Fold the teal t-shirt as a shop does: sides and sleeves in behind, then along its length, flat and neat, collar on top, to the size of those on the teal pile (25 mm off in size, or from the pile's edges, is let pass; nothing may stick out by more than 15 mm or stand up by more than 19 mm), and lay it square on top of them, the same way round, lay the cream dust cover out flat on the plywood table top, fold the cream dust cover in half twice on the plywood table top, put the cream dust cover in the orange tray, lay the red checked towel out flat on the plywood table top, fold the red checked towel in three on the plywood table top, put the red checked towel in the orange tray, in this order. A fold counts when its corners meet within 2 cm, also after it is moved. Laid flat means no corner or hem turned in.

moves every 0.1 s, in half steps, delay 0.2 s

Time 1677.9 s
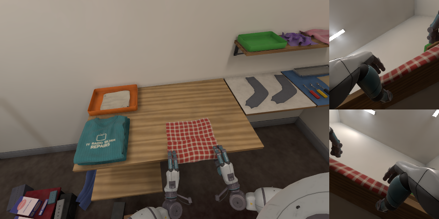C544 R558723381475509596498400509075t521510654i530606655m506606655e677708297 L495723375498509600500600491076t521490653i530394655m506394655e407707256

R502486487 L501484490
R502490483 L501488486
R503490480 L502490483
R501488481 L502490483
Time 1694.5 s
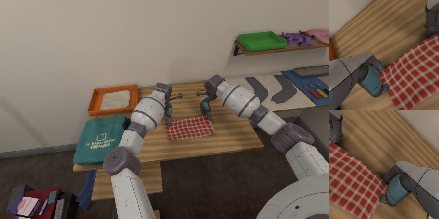C544 R553710441511585448484553583030t521533653i530584654m506583654e624662359 L491710433502585447505447415030t521467653i530417655m506417655e445658335

R500500504 L500500504
L499500503
hold
hold
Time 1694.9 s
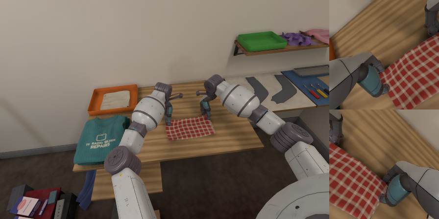C544 R553710442511585448484553583030t521533653i530584654m506583654e624662359 L491710434502585447505447415030t521467653i530417655m506417655e446658336

hold
R498500505 L500500504
R499500510 L499500510
R497500515 L500500516
R497500520 L498498522499500498500
R495496524501500502500 L500496525
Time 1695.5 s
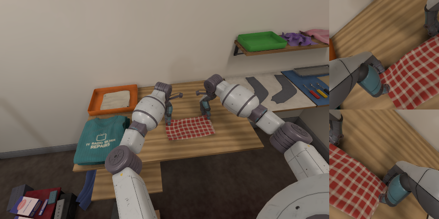C544 R553710443511585448484553583030t521533653i530583654m506583654e622661360 L491710435502585447505447415030t521467653i530417655m506417655e448657336

R495494528 L498494529
R495492532 L497492531
R495490532 L497490531
R497486527 L497488527
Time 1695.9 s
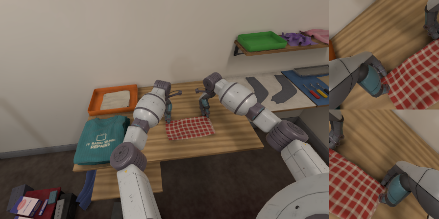C544 R552709448510585448483553583030t521533653i530583654m506583654e616658361 L491709440503584446505446416030t521467653i530417655m506417655e454654340

R497484520 L497484520503500501500
R499478510505500502500 L500478512507500501500
R500476500510500501500e529492498 L500476500510500501500
R501472493513500502500 L501470493512500500500
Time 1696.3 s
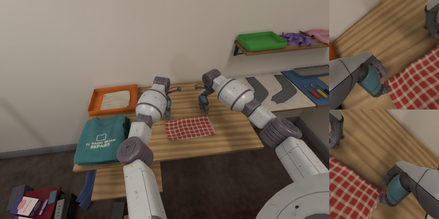C544 R551706453510585448483553583030t521533653i530583654m506583654e611655363 L490706446503585447505447415030t521467653i530417655m506417655e458651342

R500466491513500502500 L501466490513500499500
R500466488511500503500 L499464489512498500500
R499464487511500503500 L498464488512500500500
R499466487511500503500 L500464488512500500500e461494483
